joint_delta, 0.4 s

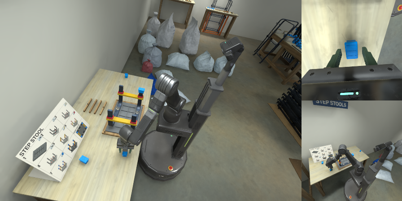R joints -59 47 88 0 45 142, 374 397 43, 0 0 -100, -99 -12 1, 56. Torso joints 410. Base. Camera 295 918 1047, -2 -73 -68, -98 -12 16

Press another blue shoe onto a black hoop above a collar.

R500516503500479500500 B500500500
